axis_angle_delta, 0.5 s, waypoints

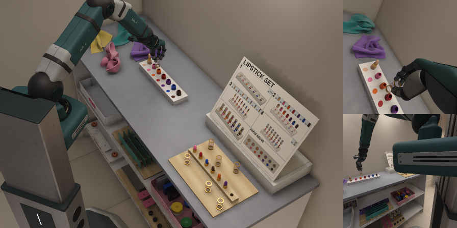R 707 -140 139, 1 0 -100, 97 -23 1, 14, tips 16 32 124, 24 62 126, 5 59 125. Base. Camera -798 -753 1401, 66 24 -71, 35 -94 1

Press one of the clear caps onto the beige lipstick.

position: 7.5 7.4 1.1; rotation: 0.01 -0.08 1.00 6.9; gripper: 0.0; thumb: 0.1 1.8 -0.6; index: -0.2 -1.2 -0.4; middle: 0.0 -0.9 -0.4
base: 0.0 0.0 0.0
